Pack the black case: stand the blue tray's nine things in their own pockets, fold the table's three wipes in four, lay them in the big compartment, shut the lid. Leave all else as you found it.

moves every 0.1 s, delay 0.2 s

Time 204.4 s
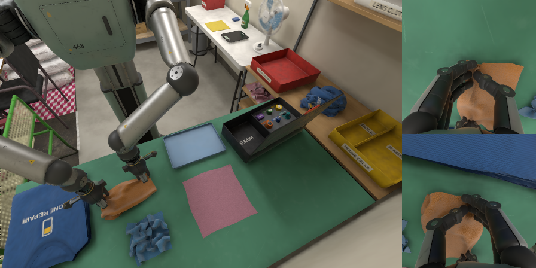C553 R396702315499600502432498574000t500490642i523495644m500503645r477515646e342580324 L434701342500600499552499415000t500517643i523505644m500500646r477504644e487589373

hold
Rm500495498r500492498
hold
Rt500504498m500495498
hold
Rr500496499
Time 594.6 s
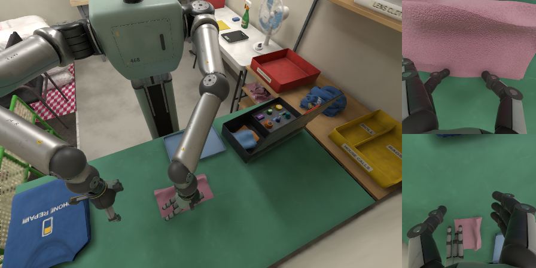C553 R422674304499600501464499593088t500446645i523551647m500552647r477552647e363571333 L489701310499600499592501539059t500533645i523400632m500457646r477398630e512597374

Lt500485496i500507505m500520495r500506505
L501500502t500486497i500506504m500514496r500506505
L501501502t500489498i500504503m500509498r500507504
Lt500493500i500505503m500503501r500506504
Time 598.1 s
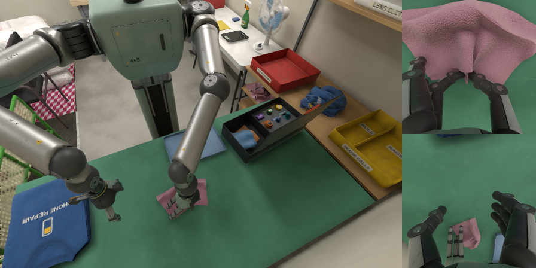C553 R422674304499600501464499593088t500446645i523551647m500552647r477552647e363571333 L489701310499600499592501539002t500506643i523415642m500486645r477412641e512598374

Li500502501r500502501
Li500501500r500504502
Lr500505503
L501498502i500501500
L501497502i500503501r500503501
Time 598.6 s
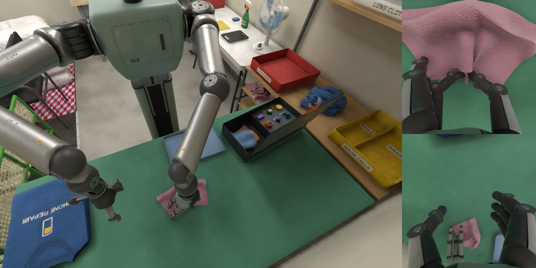C553 R422674304499600501464499593088t500446645i523551647m500552647r477552647e363571333 L489701310499600499592501539002t500506643i523419644m500486645r477417643e512598374

L501495502r500501500
L500493501m500509497r500501500
L501492501r500503501
L501491501
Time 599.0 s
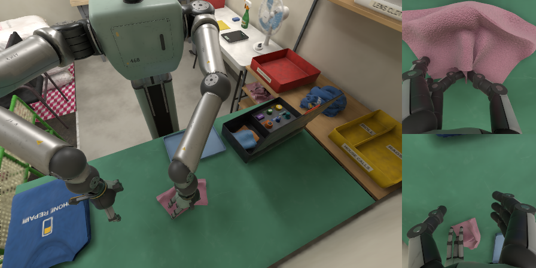C553 R422674304499600501464499593088t500446645i523551647m500552647r477552647e363571333 L489699310499600499592501539001t500505643i523422645m500486645r477419644e513596374

L501492501t500495498
L501492502
L501492502
L501494501
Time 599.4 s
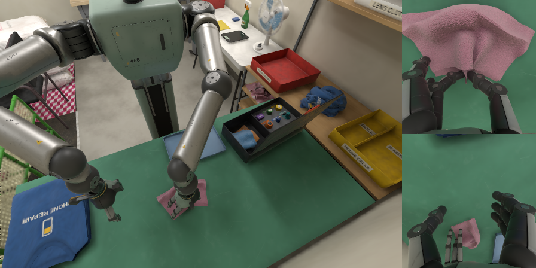C553 R422674304499600501464499593088t500446645i523551647m500552647r477552647e363571333 L489697309499600499592501539001t500505643i523422645m500487645r477422645e513595373

L501496501m500509497
hold
hold
hold
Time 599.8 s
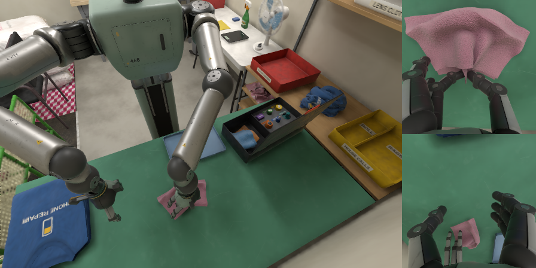C553 R422674304499600501464499593088t500446645i523551647m500552647r477552647e363571333 L489695309499600499592501539001t500505643i523422645m500487645r477422645e514594373

Lt500494498
Lt500499500m500505498
Lt500515506i500502501m500489505r500501501
Lt500544509i500503501m500462506r500503501
Lt500558505i500504502m500453504
Lt500554499m500459499r500503501
Lt500539494i500502501m500476497
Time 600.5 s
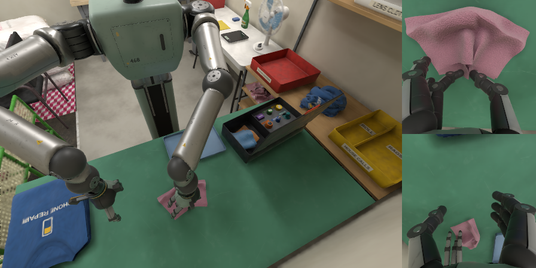C553 R422674304499600501464499593088t500446645i523551647m500552647r477552647e363571333 L489695309499600499592501539022t500516648i523423645m500476650r477423646e514594373

Lt500524493m500482495
Lm500488497
Lm500493497r500501500
L500499503t500500498i500504500m500502499r500504500
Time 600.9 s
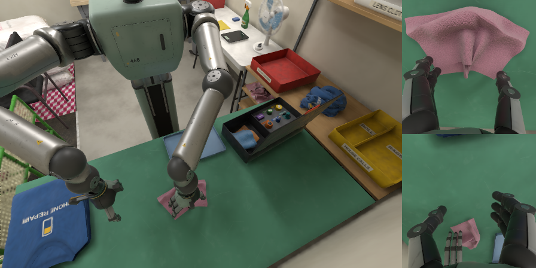C553 R422674304499600501464499593088t500446645i523551647m500552647r477552647e363571333 L489695309499600499592501539117t500569648i523426647m500435649r477426646e514594373

L500497504t500495499i500507500m500507500r500507500
L500495504t500491499i500510500m500510500r500510500
L500494505500501500500t500490500i500510500m500510500r500511500
L499494506t500491500i500511500m500510500r500511500
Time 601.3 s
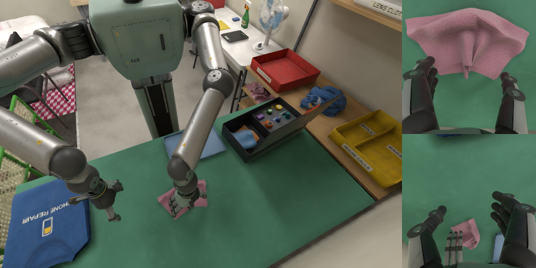C553 R422674304499600501464499593088t500446645i523551647m500552647r477552647e363571333 L489694310499600499592501539123t500572646i523430647m500432647r477430647e515593373

L499494506500501500500t500492500i500510500m500510500r500511500
L499494506500501500500t500494500i500510500m500511500r500511500
L500494506500501500500t500494500i500510500m500511500r500511500
L500495506500501500500t500493500i500509500m500504500r500504500
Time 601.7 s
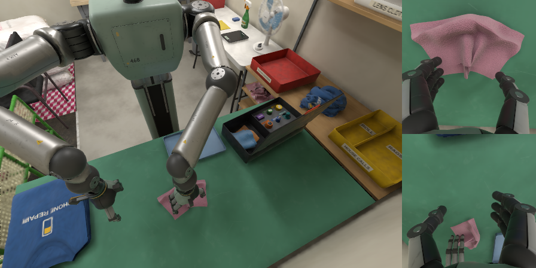C553 R422674304499600501464499593088t500446645i523551647m500552647r477552647e363571333 L488692311499600499592501538100t500561646i523443647m500444647r477443647e517592374

L499496506500501500500t500492499i500504500m500504500r500505500
L498496507t500491499i500504500
L498497507t500501500i500500499m500501500r500501500
L499498507t500498500i500504500m500503500r500503500
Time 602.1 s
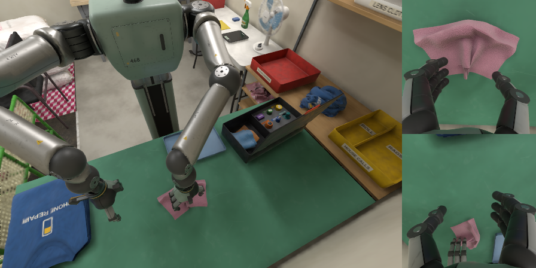C553 R422674304499600501464499593088t500446645i523551647m500552647r477552647e363571333 L488690313499600499593501537085t500555646i523453647m500452647r477452647e520590374

L499499507i500501500m500501500r500501500
L498499508t500494500i500501500
L498500508t500496500i500501500m500501500r500501500
L498500508t500493500i500503500m500503500r500503500
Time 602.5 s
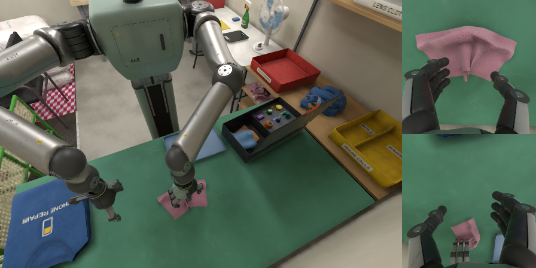C553 R422674304499600501464499593088t500446645i523551647m500552647r477552647e363571333 L487690315499600499593501537079t500552645i523455647m500455647r477455647e522590374

L498499508t500498500i500499500m500500499r500501500
L498499508t500497500i500501500m500501500r500501500
L498500508t500501500i500498500m500499500r500499500
L499500507i500499500m500499500
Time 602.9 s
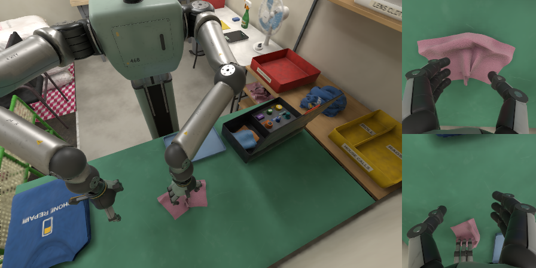C553 R422674304499600501464499593088t500446645i523551647m500552647r477552647e363571333 L485690318499600499593501537072t500546645i523457647m500456647r477456647e524590375

L499499506
L499499506r500499500
L500500505
L500500503
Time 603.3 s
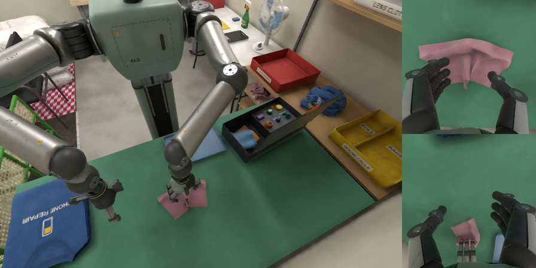C553 R422674304499600501464499593088t500446645i523551647m500552647r477552647e363571333 L484690320499600499593501537074t500547645i523455647m500455647r477456647e525590376

hold
hold
hold
L501501502t500497500i500504500m500504500r500504500
L501504502t500496500i500505500m500505500r500505500
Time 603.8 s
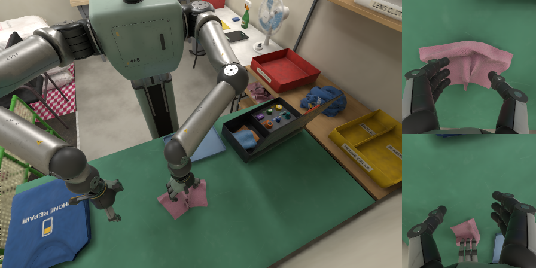C553 R422674304499600501464499593088t500446645i523551647m500552647r477552647e363571333 L484690321499600500593501537074t500547645i523455647m500455647r477455647e526590376

L501507502500501501500m500505500
L501509501t500496500i500504500m500504500r500504500
L502510501t500496500m500503500
L501510501t500498500m500501500
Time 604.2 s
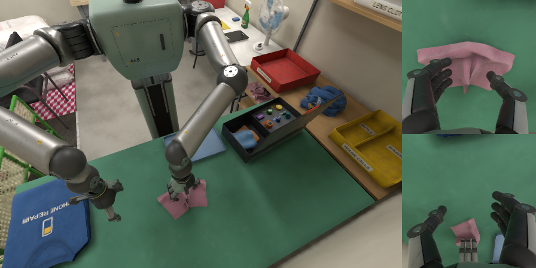C553 R422674304499600501464499593088t500446645i523551647m500552647r477552647e363571333 L484693321498600500593502536067t500544645i523460647m500459647r477460647e526592376

L501510502t500494499i500503500m500503500r500503500
L500509502t500498500i500501500m500501500r500501500
L500507501t500497500i500502500m500502500r500502500
L501505501t500501500i500499500m500499500r500499500
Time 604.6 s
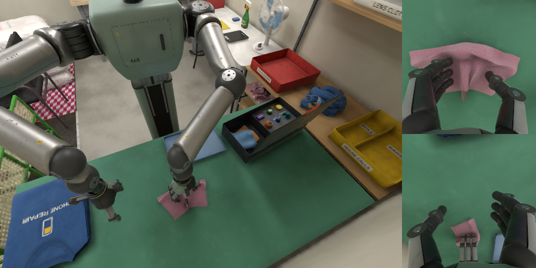C553 R422674304499600501464499593088t500446645i523551647m500552647r477552647e363571333 L485698321498600500593502536061t500540645i523462647m500462647r477462647e525595376

Lm500499500
L500500502t500501500i500499500m500499500r500499500
hold
hold
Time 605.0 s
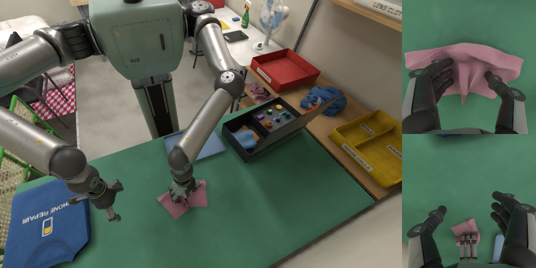C553 R422674304499600501464499593088t500446645i523551647m500552647r477552647e363571333 L485700321498600500593502536060t500540645i523462647m500462647r477462647e524596376

Li500501500r500501500
L501499501t500496500i500504500m500504500r500504500
Lt500495500i500505500m500505500r500505500
Lt500495500i500505500m500505500r500505500
Lt500495500i500505500m500505500r500505500
Lt500495500i500505500m500505500r500505500
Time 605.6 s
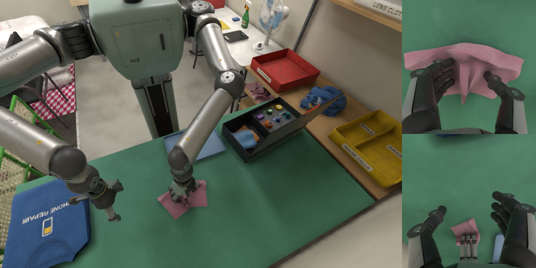C553 R422674304499600501464499593088t500446645i523551647m500552647r477552647e363571333 L485700321498600500593502536054t500537645i523465647m500465647r477465647e524596376

Lt500495500i500505500m500505500r500505500
Lt500495500i500506500m500505500r500505500
Lt500495500i500506500m500505500r500506500
Lt500494500i500506500m500505500r500506500
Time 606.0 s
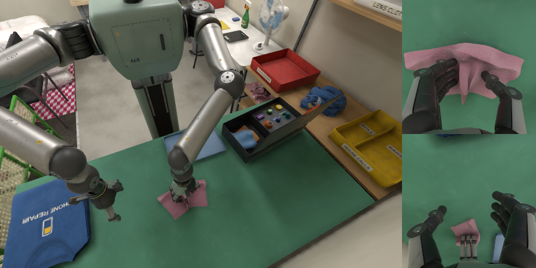C553 R422674304499600501464499593088t500446645i523551647m500552647r477552647e363571333 L485700321498600500593502536043t500531645i523471647m500471647r477471647e524596376

Lt500494500i500506500m500505500r500506500
Lt500494500i500506500m500505500r500506500
Lt500494500i500506500m500505500r500506500
Lt500494500i500506500m500505500r500506500
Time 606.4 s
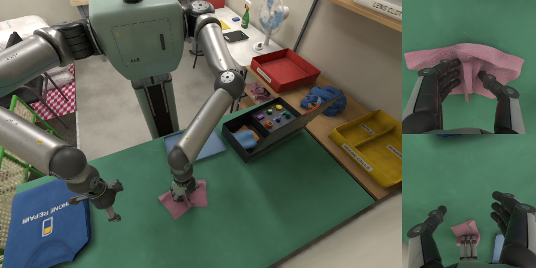C553 R422674304499600501464499593088t500446645i523551647m500552647r477552647e363571333 L485700321498600500593502536033t500526645i523477647m500476647r477477647e524596376

Lt500494500i500506500m500505500r500506500
Lt500494500i500506500m500505500r500506500
Lt500494500i500506500m500505500r500506500
Lt500494500i500507500m500505500r500506500
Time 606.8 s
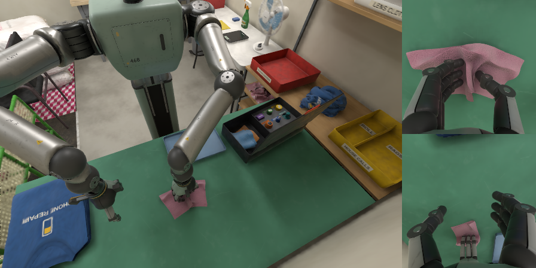C553 R422674304499600501464499593088t500446645i523551647m500552647r477552647e363571333 L485700321498600500593502536021t500520645i523483647m500481647r477483647e524596376

Lt500494499i500507499m500505499r500507499
Lt500494500i500507499m500506500r500507499
Lt500494499i500507499m500505500r500507499
Lt500494499i500506499m500505500r500506499
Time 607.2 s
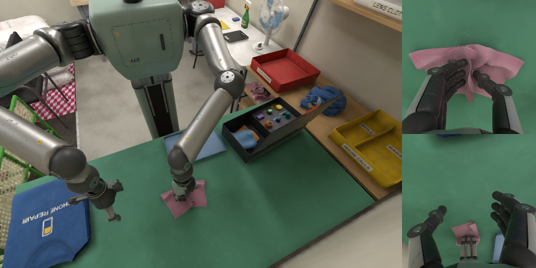C553 R422674304499600501464499593088t500446645i523551647m500552647r477552647e363571333 L484700321498600500593502536011t500515645i523489647m500486647r477488647e524596376

Lt500493499i500506499m500506499r500507499
Lt500498499i500506499m500507499r500507499
Li500507499r500507499
Lm500507499r500503499
Lm500507499
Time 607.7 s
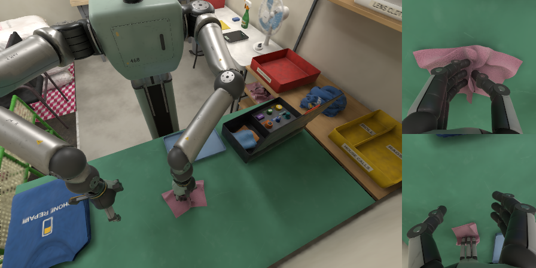C553 R422674304499600501464499593088t500446645i523551647m500552647r477552647e363571333 L484699321498600500593502536006t500514646i523494648m500490648r477492648e524596376

Lt500494498i500503499m500503499r500505498
Lt500490496i500505497m500505497r500507497
Lt500485494i500507496m500507496r500509496
Lt500484493i500508496m500508496r500509496
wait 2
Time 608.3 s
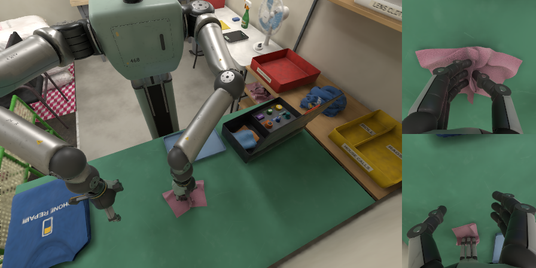C553 R422674304499600501464499593088t500446645i523551647m500552647r477552647e363571333 L484700321498600500593502536005t500514646i523497647m500491647r477495647e524596376

Lt500486494
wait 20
L501497501
L501493502
L500490502
L500487502i500504498
